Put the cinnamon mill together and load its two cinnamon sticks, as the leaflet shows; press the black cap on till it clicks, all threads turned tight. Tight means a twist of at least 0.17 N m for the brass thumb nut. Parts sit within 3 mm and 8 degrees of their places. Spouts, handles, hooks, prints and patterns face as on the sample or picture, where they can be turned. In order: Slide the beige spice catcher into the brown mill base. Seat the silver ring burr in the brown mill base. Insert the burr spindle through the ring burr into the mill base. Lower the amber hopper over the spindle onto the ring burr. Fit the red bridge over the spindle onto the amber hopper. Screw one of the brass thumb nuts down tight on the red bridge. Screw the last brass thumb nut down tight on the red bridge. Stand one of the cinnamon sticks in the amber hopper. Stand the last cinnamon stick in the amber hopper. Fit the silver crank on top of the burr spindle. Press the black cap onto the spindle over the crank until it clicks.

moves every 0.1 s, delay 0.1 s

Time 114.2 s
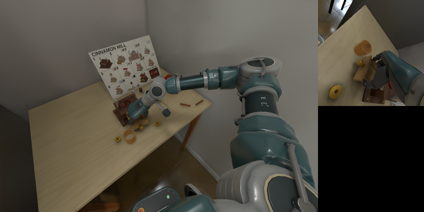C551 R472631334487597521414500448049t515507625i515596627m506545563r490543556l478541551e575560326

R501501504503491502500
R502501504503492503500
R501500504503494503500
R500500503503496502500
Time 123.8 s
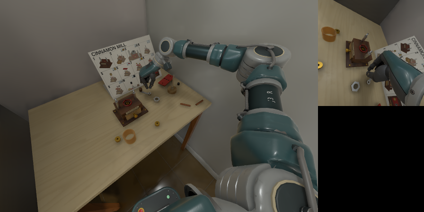C551 R485610372499600501400499491000t515535624i516556627m506543574r490540566l479539560e572552327

R512524505500494500500t500483500i499520499
R517533507500491500500t500483500i500519500
R520538508500489500500t500485500i500515500
R518536508501489500500e494519503
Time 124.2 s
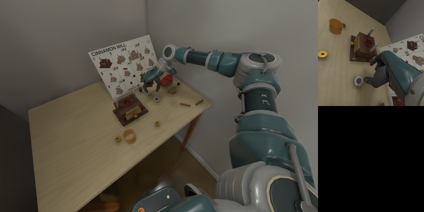C551 R491622375499600500402499479033t515514625i515580626m506544575r490540566l479539560e571559327

R513527506501491500500e492513503
R508516503
R504507501500498500500
R502505499
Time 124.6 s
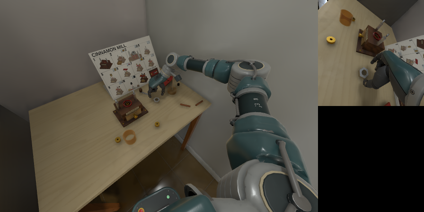C551 R496632377499600501404499471040t515509624i515584626m506544575r490540566l479539560e570564328

R500501499500499500500
hold
hold
hold
R499502498t500506500i500496500
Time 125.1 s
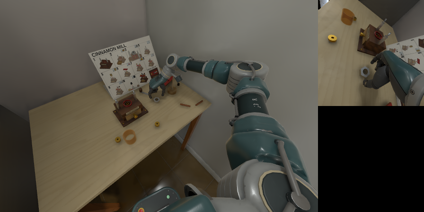C551 R496632377499600500404499470040t515509624i515584626m506544575r490540566l479539560e569565328

R499506498501499500500
R499512498t500505500i500495500
R499515498500499500500t500504500i500495500
R499514498i500495500
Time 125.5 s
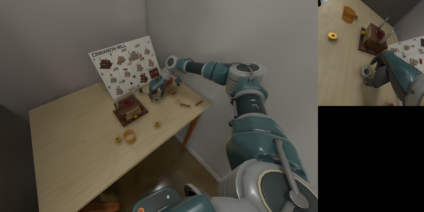C551 R496636377499600501405499469031t515516625i515578626m506544575r490540566l479539560e569567328

R499509498t500503500i500495500
R499504498t500504500i500494500
Rt500504500i500494500
Rt500504500i500494500
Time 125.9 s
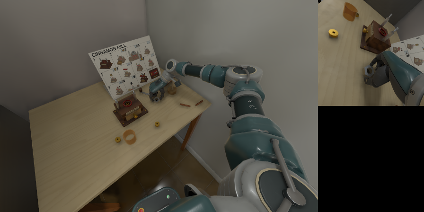C551 R495639377499600501405499469024t515519625i515572626m506544575r490540566l479539560e568568328

Rt500505500i500494500
Rt500503499i500496499
Rt500509498i501490497m500500498r500500498l500500498
Rt501515497i502485496m500500497r500500497l501500497
Rt501518496i502483495m500500497r500500497
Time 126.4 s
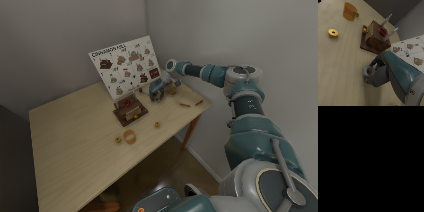C551 R495639377499600501405499469021t515521624i515569625m507544574r490540566l479539559e568568328

Rt502519496m500500497r500500497l501501497
R499495499m500500497r500500497
R499490499m500500497r500500497l500500498
R499479499m500500497r500500497l500500498
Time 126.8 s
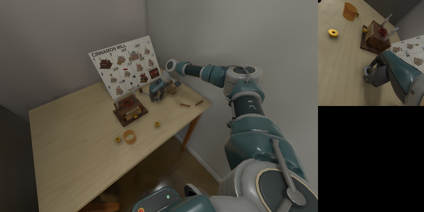C551 R495639377499600501405499469019t515522624i515568625m507544570r490540562l479540555e568568328

R499470498500502500500
R496460496500504500500t501518496m500500497r500501497l500501498
R491455494500507499500e507478498
R480454489500510499500m500500497l500501498e503476499
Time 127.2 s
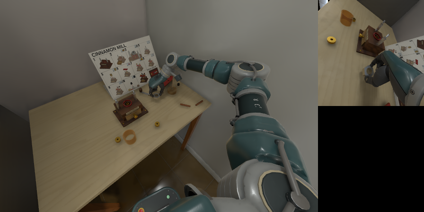C551 R495628377499600501404499472019t515522624i515568625m507544566r491540559l479540553e571564327

R471457485500514500500m500501498r499501499e502478499
R462461480499516500500e496479501
R456464477499517500500e491476502
R452467475499518500500m500501499r500501499l500501500e486475503
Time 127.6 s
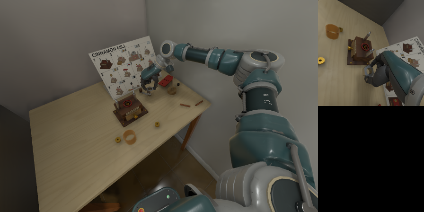C551 R482609370500600500400500492020t515522624i515568625m507545563r490541557l479541551e570552327

R451468475500518500500e480472504
R455474476500518500500e479473503
R459482478500517501500e477476503
R469499483499515501500e479484503
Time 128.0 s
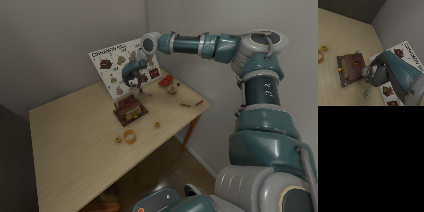C551 R465598362500600500401500514020t515522624i515568625m507545563r490542556l478542551e564543328

R478516488499513501500
R489534493499510500500
R495543496500507500500
R499541497500504500500
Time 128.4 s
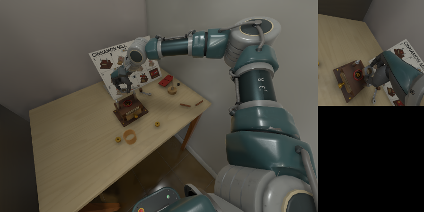C551 R456604357499600499405499532020t515522624i515568625m507546563r490542556l478542551e557539330

R500531497e495509503
R500518498500501500500e496505502
R500508499501501500500
R499503499
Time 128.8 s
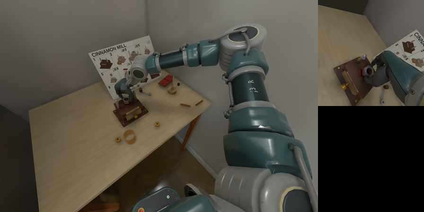C551 R456617357499600498406500535020t515522624i515568625m507546563r490542556l478542551e555543331

R500502499
hold
hold
R499499498
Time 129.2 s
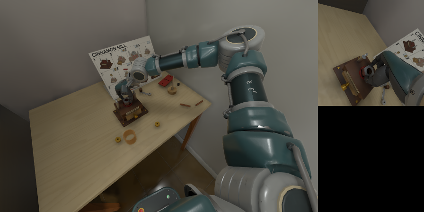C551 R455619357499600499407499536020t515522624i515568625m507546563r490542556l478542551e554543331

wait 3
R500500498500499500500t500518496i503483496r500501500
R500501498
R500502499499499500500
R499503499
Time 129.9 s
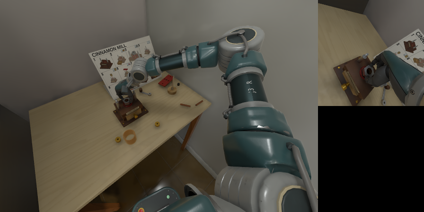C551 R456619357499600498406499535020t514522624i515569626m507546563r490543556l478542551e554544331

R499504498
R499505498
R500505498
R500504498
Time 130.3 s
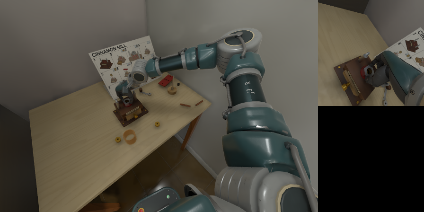C551 R455621357499600498406500535020t514522624i515569626m507546563r490543556l478542551e554545332

hold
hold
Rt501509498i501491498
R499499499t501500500i500499500
Rt500499500i500501500
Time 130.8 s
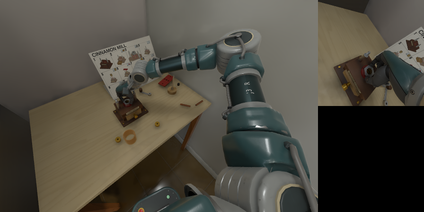C551 R455622357499600498406499535021t513522624i515569626m507546563r490543556l478542551e554545332

R499498499t500499500i500502500
R500498498t500499500i500502500
R500497498t500498500i500502500
R500495498t500494500i500507500m500499504r500499502l501498502
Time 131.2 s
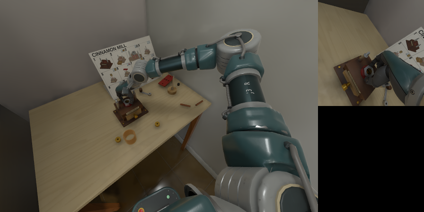C551 R456621357499600498406500535024t514519624i515571626m507546563r490543556l478542551e554545332

R499492499t501497500i500506500m500498507r500498506l500499503
R499485499m500498507r500499505l500498506
R499479499m500500506
R500480498m500500505r500500502l500500503
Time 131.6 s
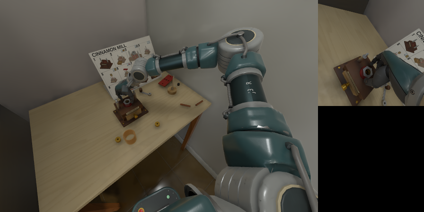C551 R455617357499600498406499535030t514516624i515577626m507543570r490541561l478540556e555543331

R500485498r500500502l501500502
Rr500500502
R499497499r500500502
Rl500500501
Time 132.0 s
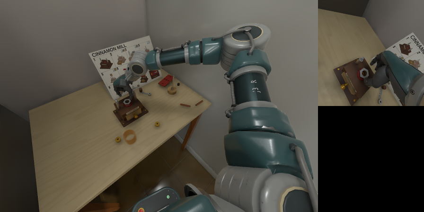C551 R455612357499600498406499535030t514516624i515578626m507543574r490541564l479539558e556542331

Rr500499501
Rr500499501
Rt501497500i501504500m499500504
Rt500489501i503513501m498505523
Rt500479501i505519501m498528544
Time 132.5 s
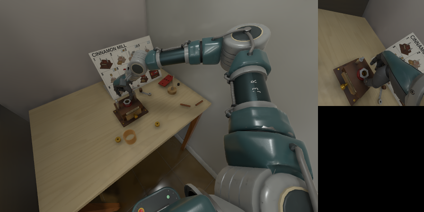C551 R455612357499600498406499535033t515514625i516580626m506543577r490540566l479539559e556542331

Rt500477499i505519499m501552543
Rt501484497i503513497m502551524
Ri504508498m501535506
Rm500516500
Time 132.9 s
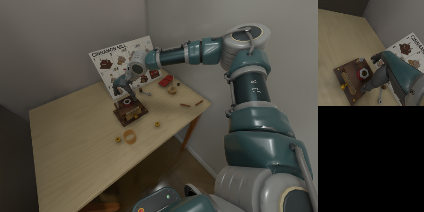C551 R455612357499600498406499535096t515489623i522602625m507600626r490540566l479539559e556542331

hold
R500499499t500502501i500498501m500497500
R505499502501503500500t500508502i500492501m500490500e504496498
R512499506501506500500t500512501i500489500m500489499e507495497
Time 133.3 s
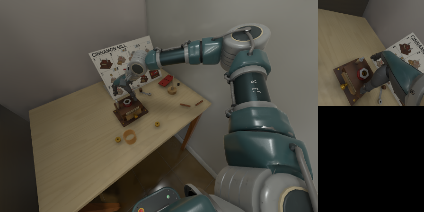C551 R456612357499600498407499536095t515491624i524600626m506601626r490540566l479539559e556541330

R524498513500512500500t500513501i500490500m500489500e517495494
R534497520500517500500t500509500i500491499m500488500e523496492
R545496527500522499500i500489500m500488500e530496489
R551495531501525499500t500503498i500489500m500488500e531498488
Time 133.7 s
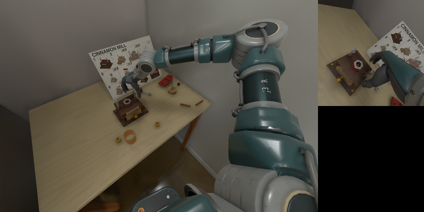C551 R467611364498600499414499552068t515504626i524588625m506587625r490540566l479539559e562539328

R554496533501526499500t500508499i500488500m500488500e530500487
R553496533501526500500t500511500i500488500m500488500e529507488
R553496533500527500500t500512500i500495500m500495500e527512489
R554496533500527499500t500511500i500495500m500496500
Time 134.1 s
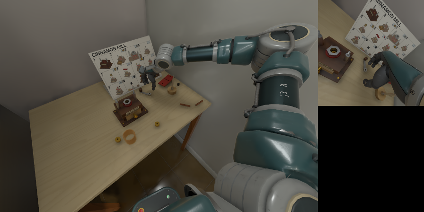C551 R491610380498600499443499582042t515515624i524572626m506571625r490540566l479539559e577541322

R554496533501526499500t500499500i500498500m500499500
R552495532501526499500t500509498i499492498m500493498r500500499l500500499
R547495529501524499500t500502500i500499500m500499500r500500501l500499500e509501494
R540496524500520499500t500504500r500500501e504499497
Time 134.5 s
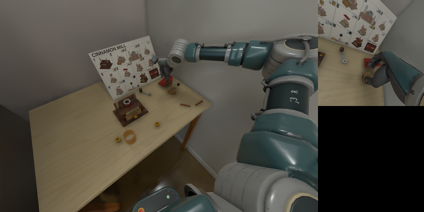C551 R510608392498600500472499596030t515522624i523567625m506567624r490540565l478539559e583543319

R528497517500514499500t500508499i500497500m500497499r499500500
R517498509500508499500t502523494i499489497m500490496r500500497l501501498
R507499504501504499500t500502500i500500499m500501500r499500500l501501500
R503499501t499492502i501506501m500506502r500500501l500500501
